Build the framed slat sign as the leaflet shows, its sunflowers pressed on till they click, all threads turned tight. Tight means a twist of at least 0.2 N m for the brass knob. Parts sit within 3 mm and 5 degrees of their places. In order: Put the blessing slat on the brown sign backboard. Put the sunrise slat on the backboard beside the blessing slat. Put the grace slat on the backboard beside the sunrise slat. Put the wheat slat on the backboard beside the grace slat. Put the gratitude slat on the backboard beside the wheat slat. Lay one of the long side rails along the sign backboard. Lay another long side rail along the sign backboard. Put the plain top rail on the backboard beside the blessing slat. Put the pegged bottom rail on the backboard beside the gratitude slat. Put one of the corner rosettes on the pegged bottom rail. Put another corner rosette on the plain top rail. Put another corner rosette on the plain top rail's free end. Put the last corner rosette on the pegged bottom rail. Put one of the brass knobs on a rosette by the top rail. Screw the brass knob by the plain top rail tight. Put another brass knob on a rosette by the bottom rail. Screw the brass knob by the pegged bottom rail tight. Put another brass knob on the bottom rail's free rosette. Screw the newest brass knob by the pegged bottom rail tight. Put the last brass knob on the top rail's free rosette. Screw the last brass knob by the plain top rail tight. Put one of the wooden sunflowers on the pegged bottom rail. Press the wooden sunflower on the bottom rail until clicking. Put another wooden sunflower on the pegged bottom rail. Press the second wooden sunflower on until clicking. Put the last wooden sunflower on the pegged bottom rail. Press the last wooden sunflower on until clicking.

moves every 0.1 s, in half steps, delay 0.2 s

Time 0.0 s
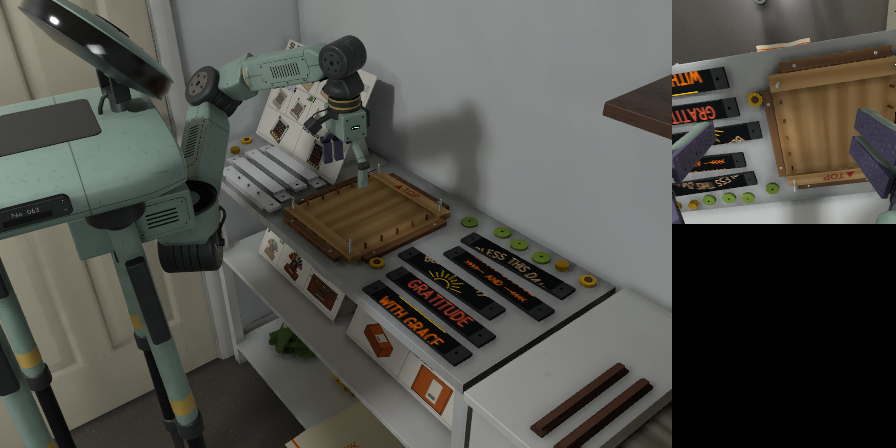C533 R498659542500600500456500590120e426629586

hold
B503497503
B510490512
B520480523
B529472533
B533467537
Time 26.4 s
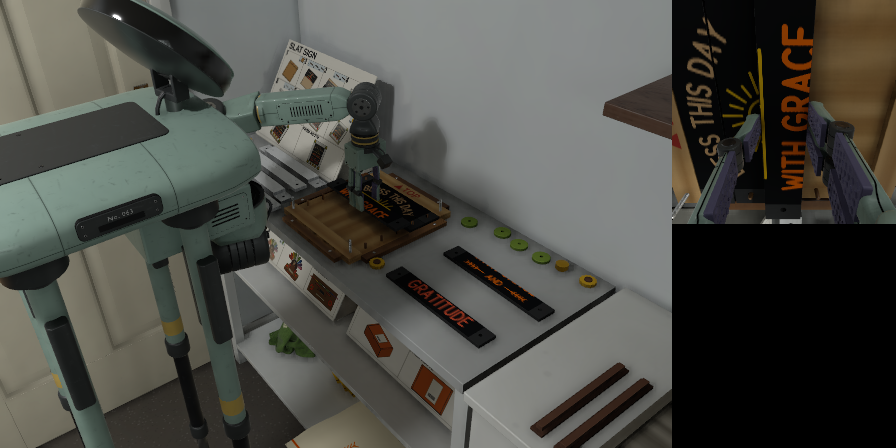C533 R509697581500600500418500443044e421651593

R499510499
R499512499
R499512499
R500512500
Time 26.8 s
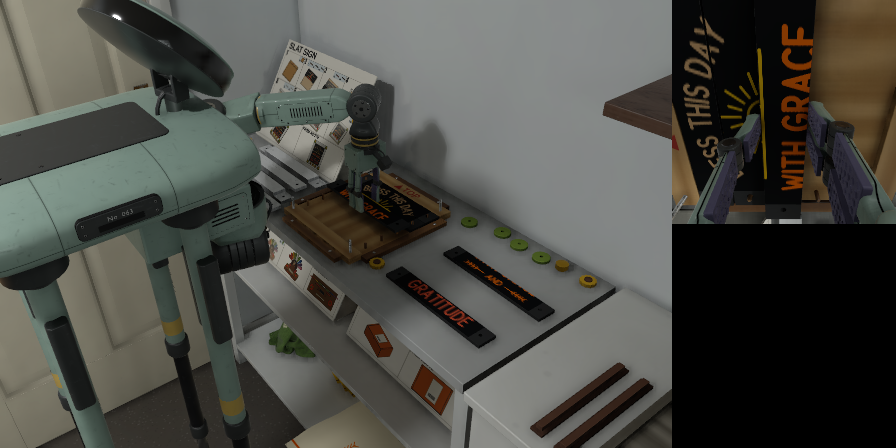C533 R509699581500600500418500443044e420651593

R500512500
R500510500
hold
hold
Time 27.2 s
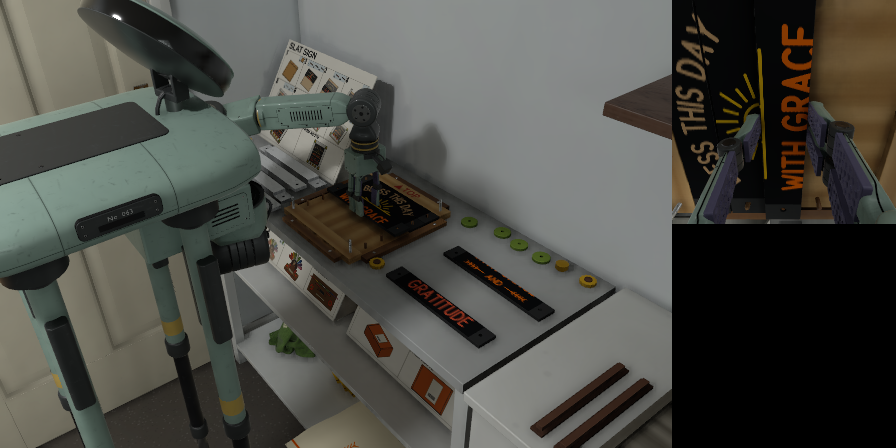C533 R509701581500600500418500443044e420653593

R500502500500500500510
R500502500500500500508
hold
hold
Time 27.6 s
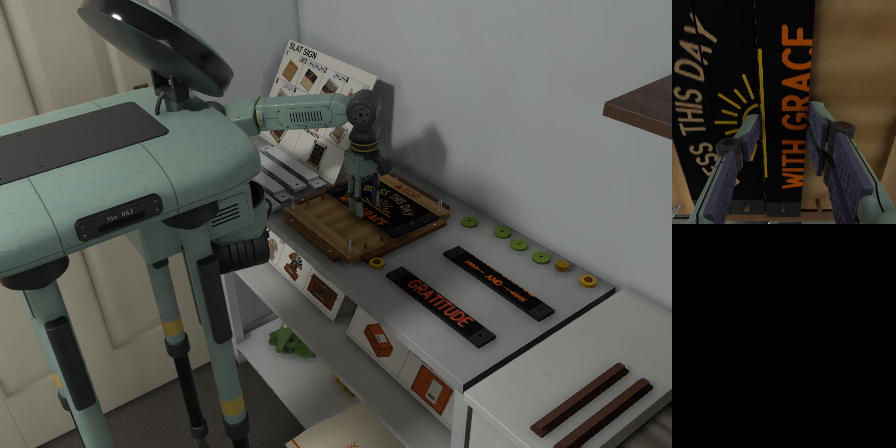C533 R509701581500600500418500443051e420653593

R500500500
R504486496
R513466488499500501503
R531458466
R551466441
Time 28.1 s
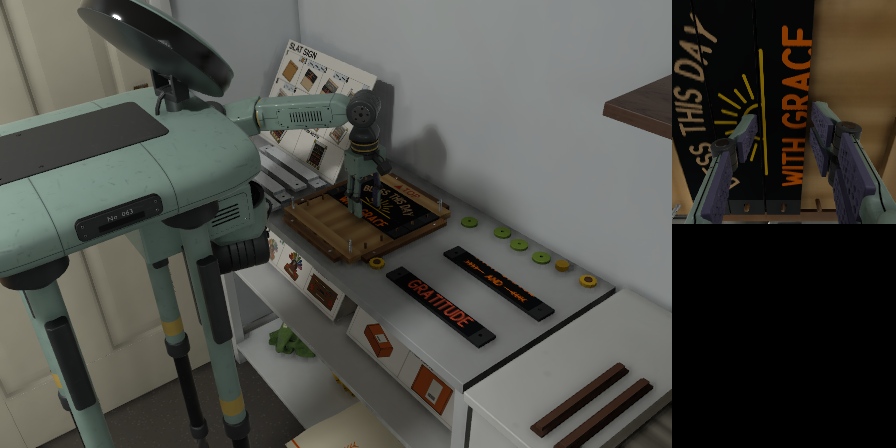C533 R509700581500600500418500443052e421651593

R565480426
R572490422
R570496420501502499500
R572498419
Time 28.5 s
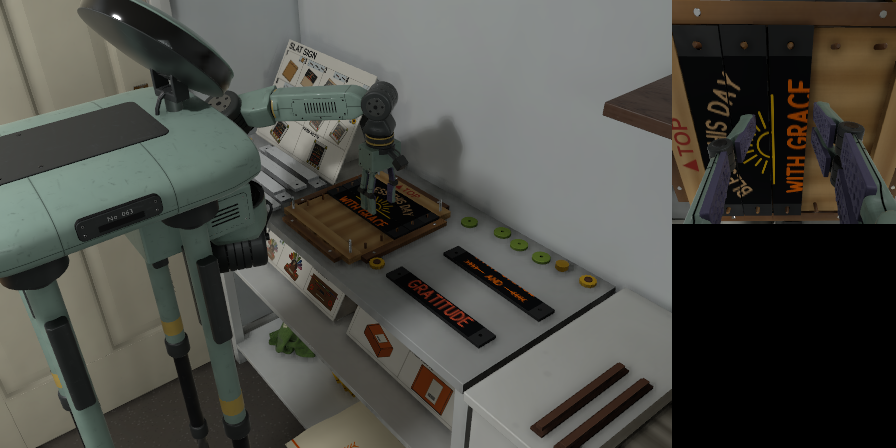C533 R520693569499600500418499443055e437645593

R572500419
R572500419e598492482
R572500419499502499500e607516482
R572500419e604518476
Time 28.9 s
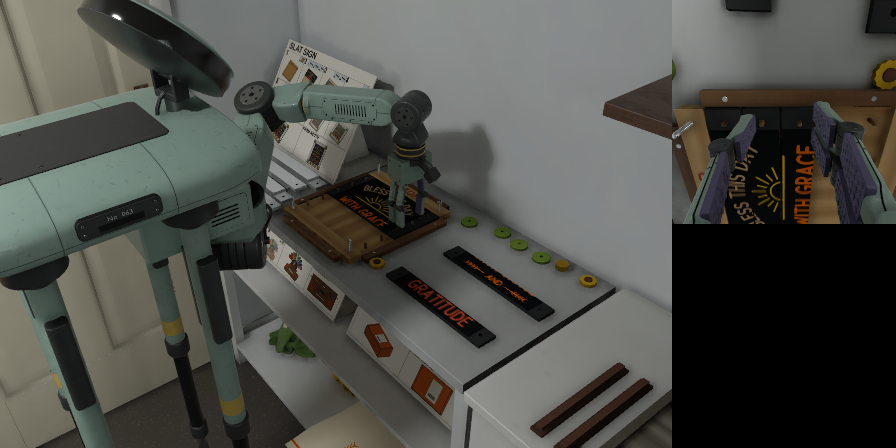C533 R535693552499600500418500443055e458641591

R570502420
R570500420
R572498419
R572502419500502497500
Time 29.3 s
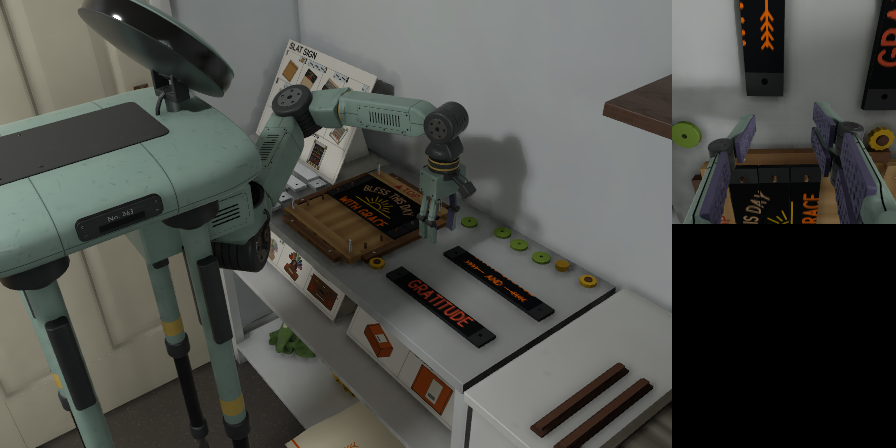C533 R551693536499600500417499444055e479642584

R569504422
R565508428
R554516441
R540524455
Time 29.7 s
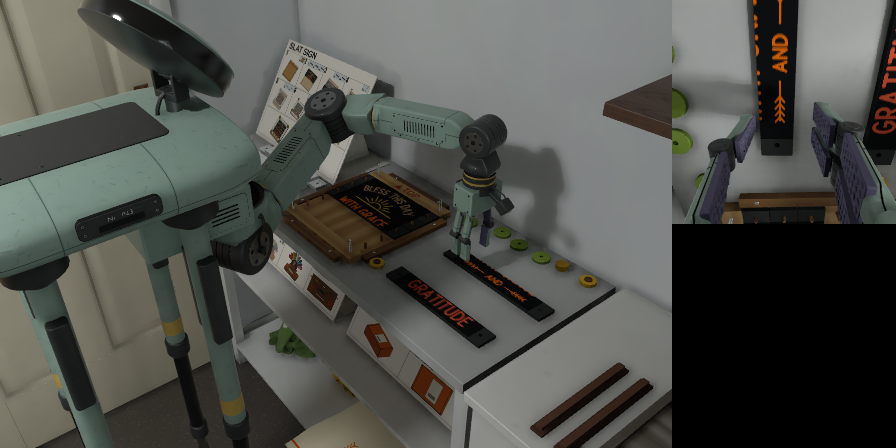C533 R565694520499600500417500445055e496642573

R522520474
R510510490
hold
hold
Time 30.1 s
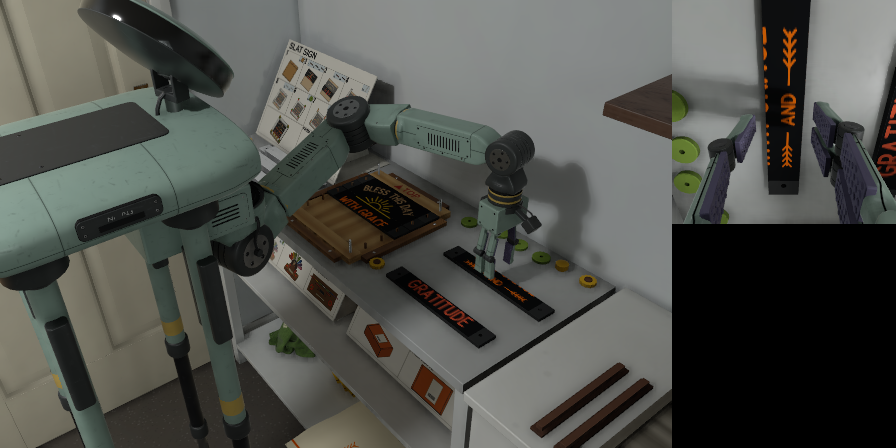C533 R573697512500600500417500445055e503644568

R499512499
R499526499
R500532500
R499528501
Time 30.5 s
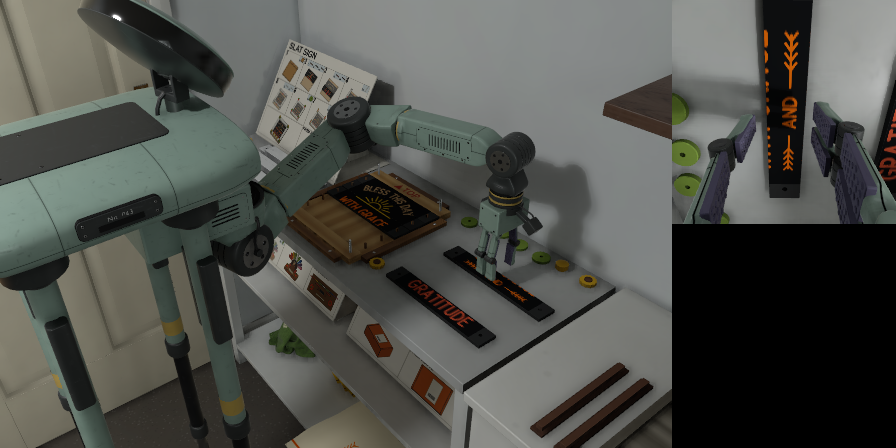C533 R573699512500600500417500445055e503645568

R499522501
R500516500
R500508500
hold
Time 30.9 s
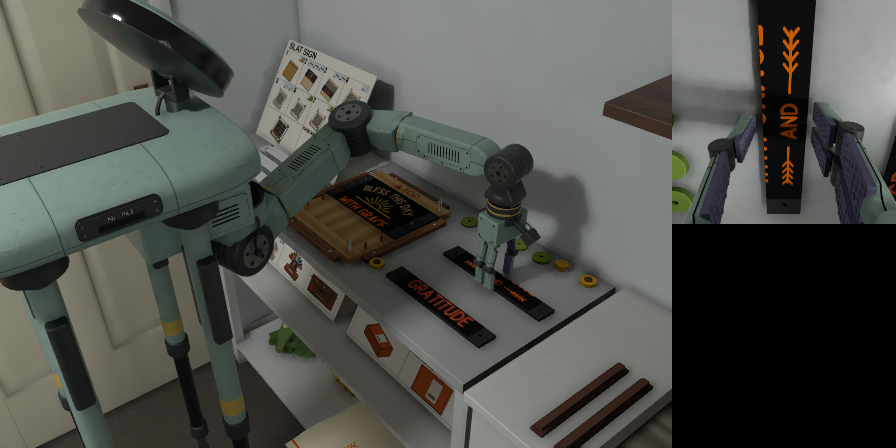C533 R573704512500600500417500445055e503647569

R500500500
R500500500500500500485
hold
R500500500
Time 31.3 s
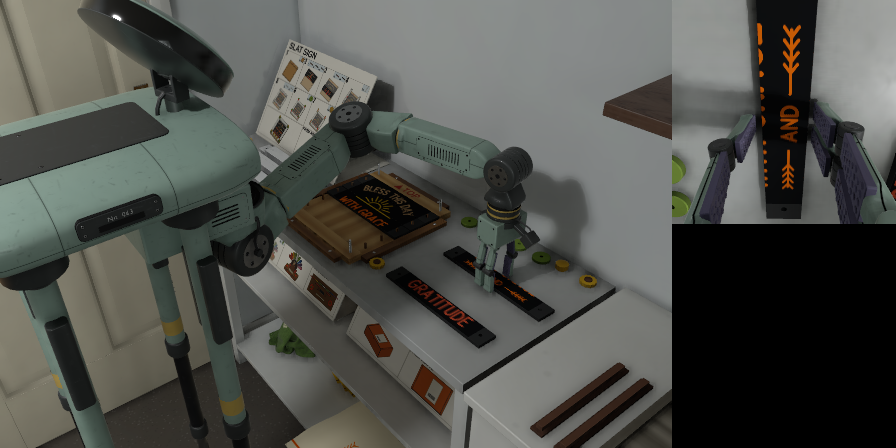C533 R573705512500600500417500445055e503647569

hold
hold
hold
R500500500500500500493
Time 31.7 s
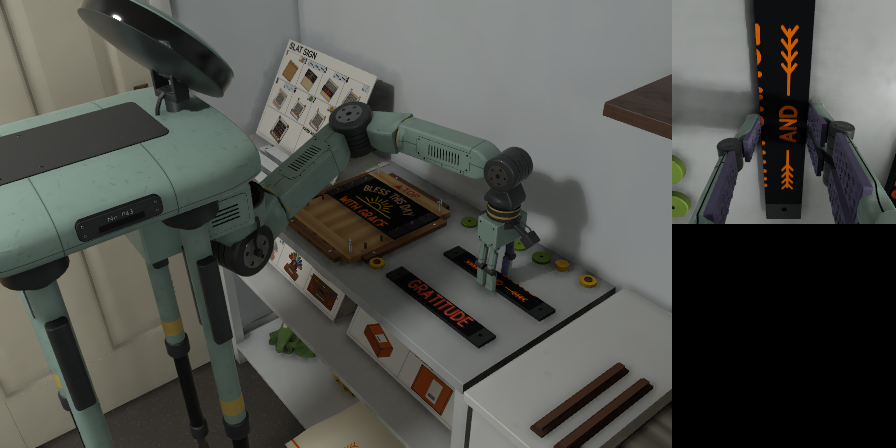C533 R573705512500600500417500445044e503647569

R500500500500500500504
hold
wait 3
R499476501
R491454508
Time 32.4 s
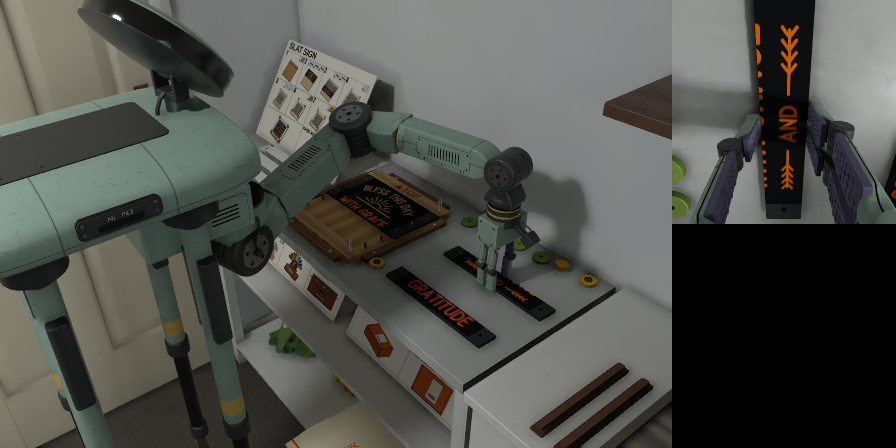C533 R573705512500600500417500445044e503647569

R468444527
R443450551
R426466567
R418482574
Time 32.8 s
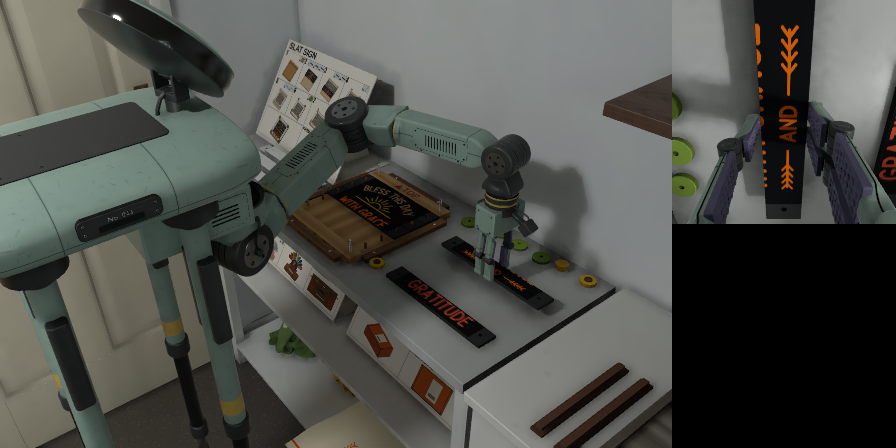C533 R568696515501600500417501445044e496642573

R414494578500498503500
R414498578
R414500578
R413500576
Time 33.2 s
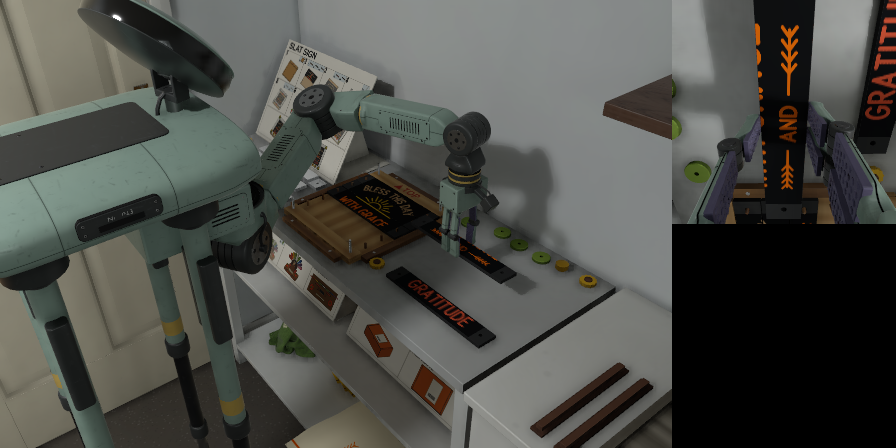C533 R551693530501600500417501444044e476641585

R413500576
R415500577500498503500
R414502578
R417502575
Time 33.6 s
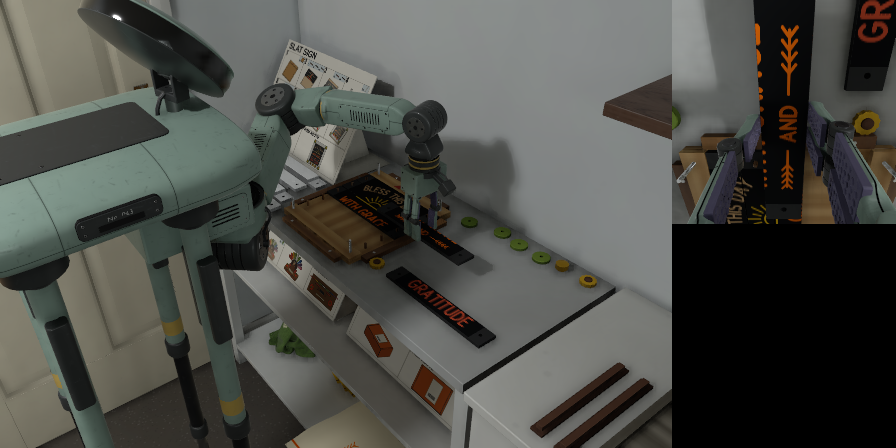C533 R533693545501600500417501444044e453644593

R415502577
R415502577500498500500
R418506574e389514489
R424510568e396500480
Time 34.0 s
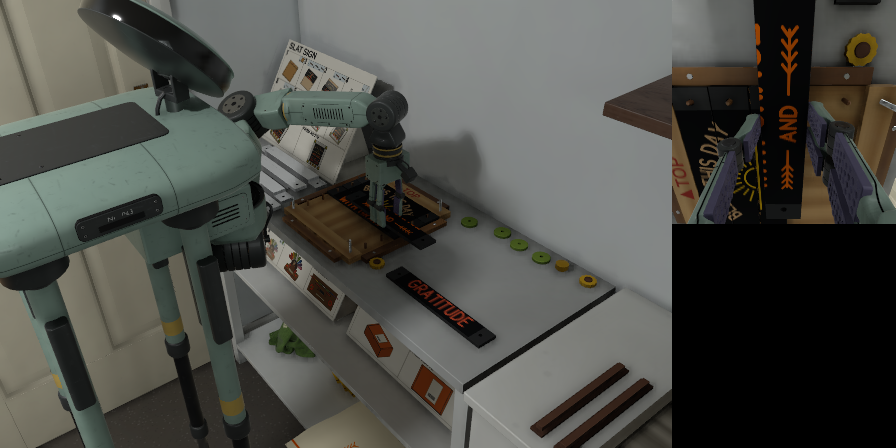C533 R516693560500600500418500443044e431650594

R439518555e419502480
R456524538
R477520522
hold
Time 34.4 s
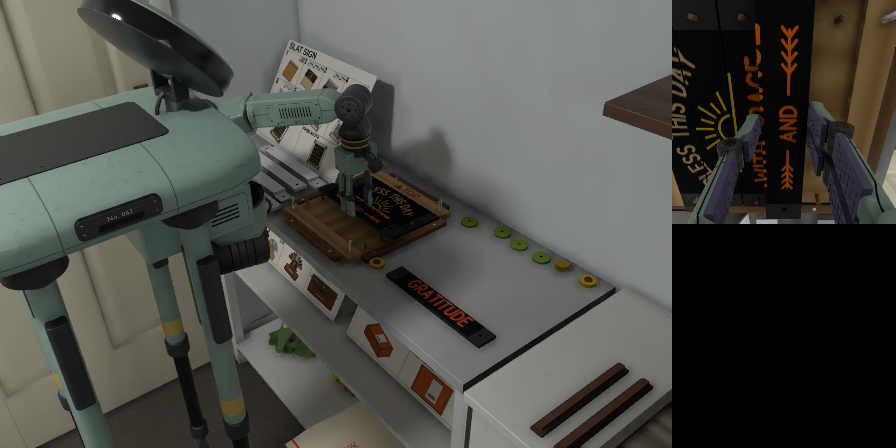C533 R501696573501600500418500443044e413652591

hold
R500498500
hold
hold
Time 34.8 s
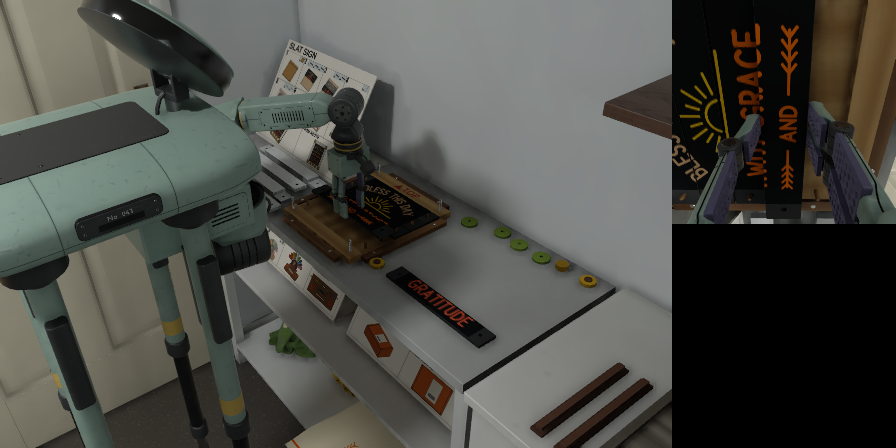C533 R499697574500600500418500443044e412653591

R500502500
R499508501
R499512501
R500512500
R500512500
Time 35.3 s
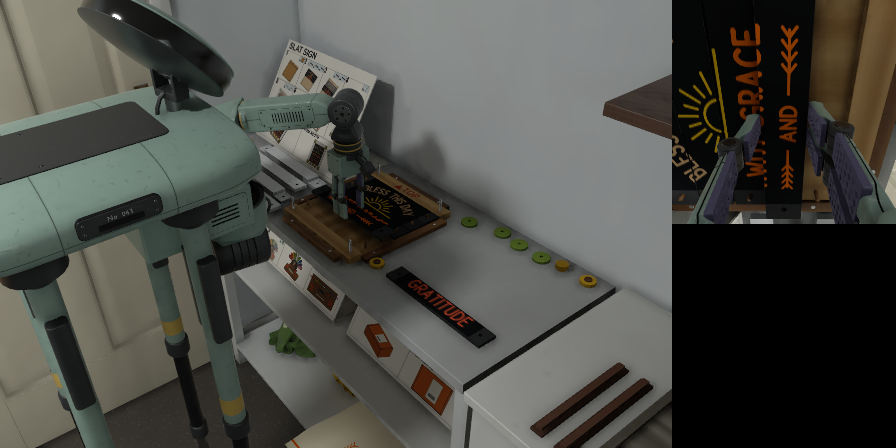C533 R499699575500600500418500443044e411654591

R500512500
R500512500
R500508500
hold
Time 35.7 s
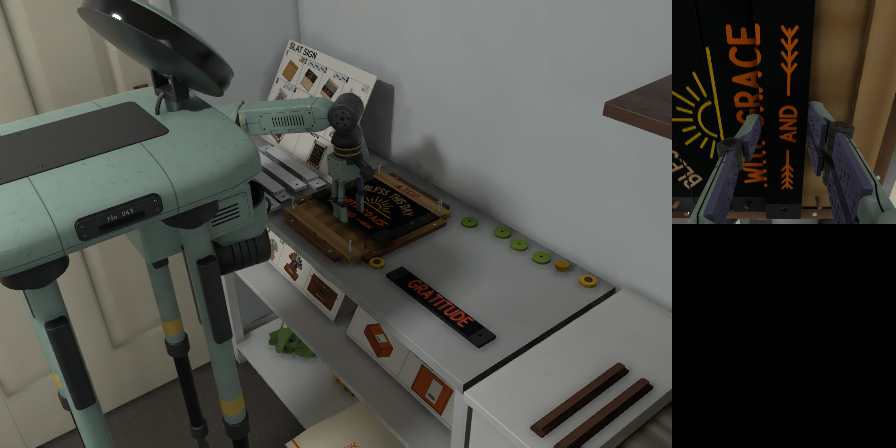C533 R499701575500600500418500443044e411655591

hold
R500502500501500501510
R500502500501500501508
hold
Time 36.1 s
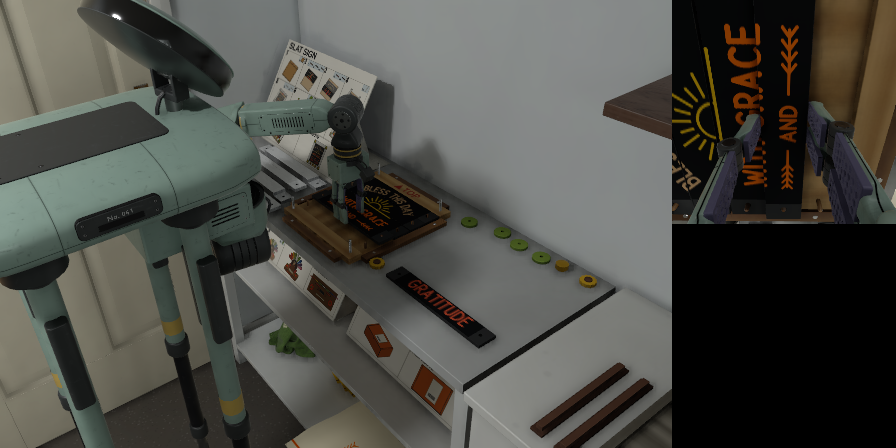C533 R499701575500600500418500443045e411655591

hold
R503490494
R509470483
R520458460500500500503
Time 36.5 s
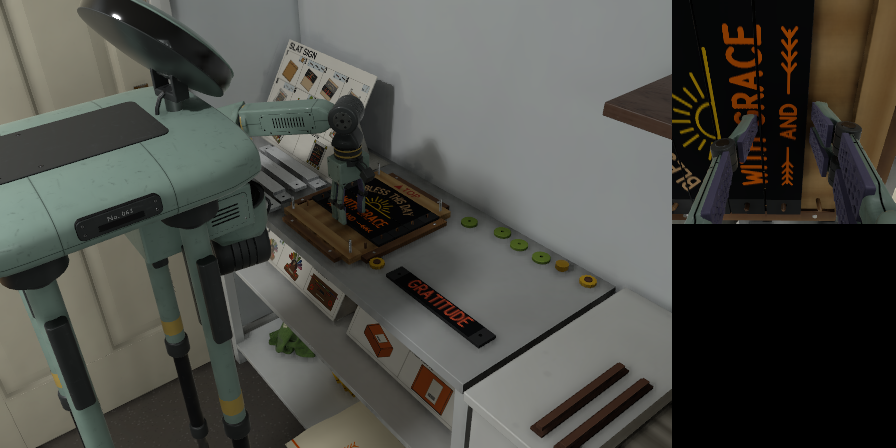C533 R499701574500600500418500443052e412654591

R535462429
R547476407
R551490400
R551496397
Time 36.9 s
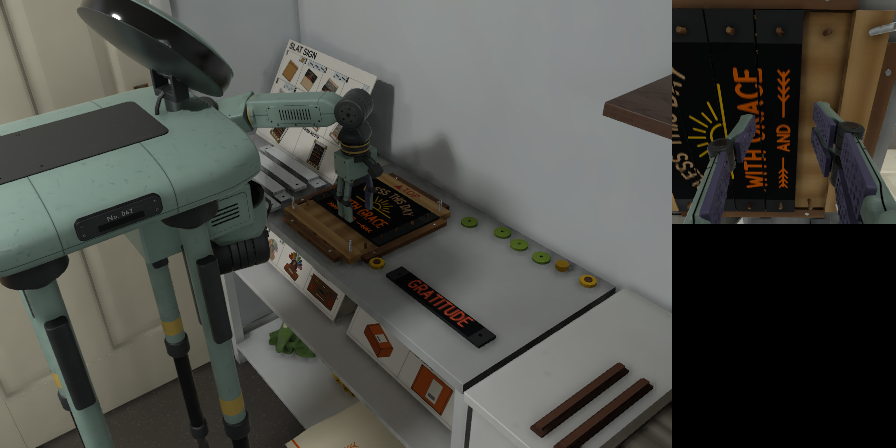C533 R506694562500600501418500443055e422647592

R551498394
R550500398e610490498
R550500395e620504497
R550502398e626518491
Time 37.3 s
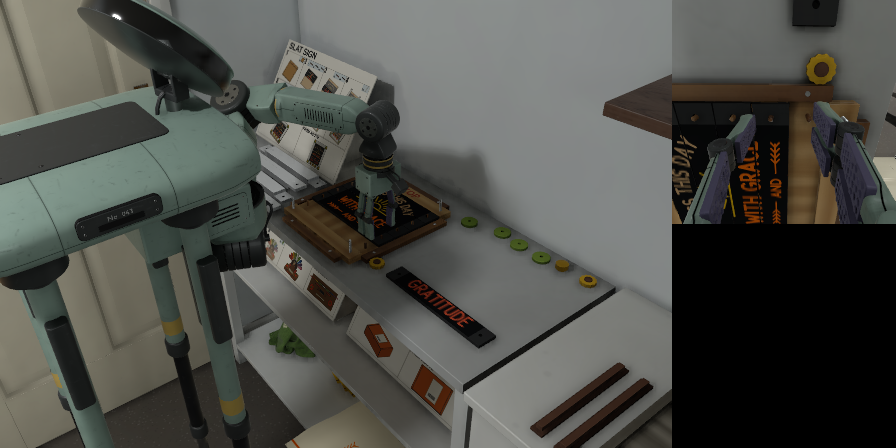C533 R517693541500600501418500443055e443640592

R551500394e625502476
R553500396e626508467
R551500397e623510459
R550504398e612506450
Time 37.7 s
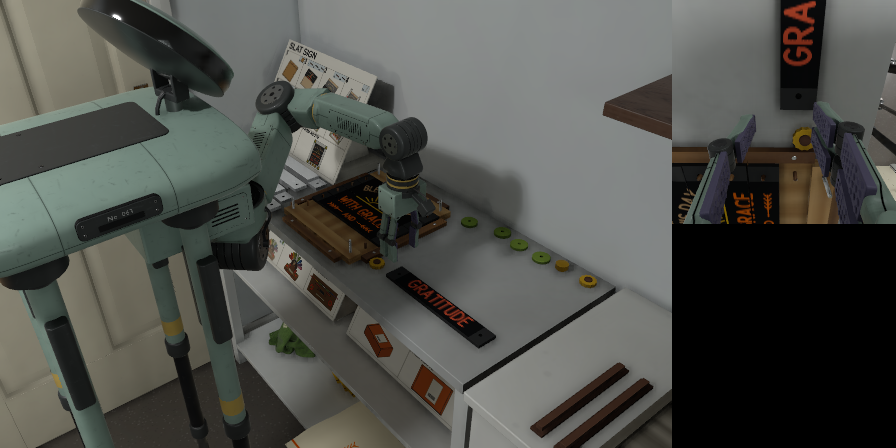C533 R528693520500600501418500443055e469641588

R547508404499502499500
R541514418e581506449
R533520436e572530463
R523522460e549534479
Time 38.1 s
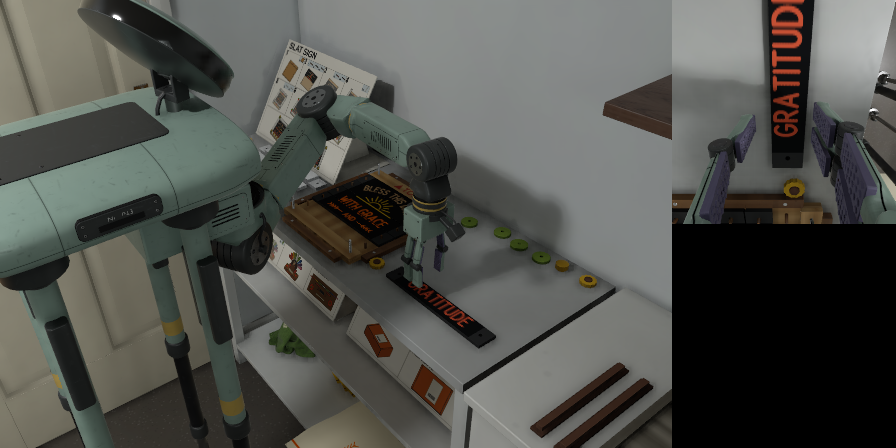C533 R538695500500600501418500443055e491641577

R510512482
hold
hold
hold
